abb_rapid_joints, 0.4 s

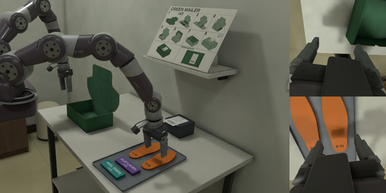R joints 31 62 12 70 12 28 -47, 513 -439 76, 16 2 -99, 9 -100 0, 82. L joints 21 43 6 111 23 25 -42, 417 284 146, 1 -17 -99, 0 -99 17, 94. Torso joints 770. Base. Camera -112 -1125 632, 59 74 -33, 79 -61 5
T_ROB_R: MoveAbsJ [31.5,61.8,12.4,70.5,12.5,28.2,-47.4], vmax, fine, tool0;
T_ROB_R: g_MoveTo 82.0;
T_ROB_L: MoveAbsJ [20.8,42.7,6.2,110.7,23.0,25.0,-42.1], vmax, fine, tool0;
T_ROB_L: g_MoveTo 93.9;
Set_torso [770.0];
Set_base [0.0,0.0,0.0];

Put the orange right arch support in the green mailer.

T_ROB_R: MoveAbsJ [29.5,72.7,9.1,59.4,11.0,31.1,-43.8], vmax, fine, tool0;
T_ROB_L: MoveAbsJ [20.8,42.6,6.2,110.8,23.1,24.9,-42.2], vmax, fine, tool0;
Set_base [0.0,0.2,0.0];
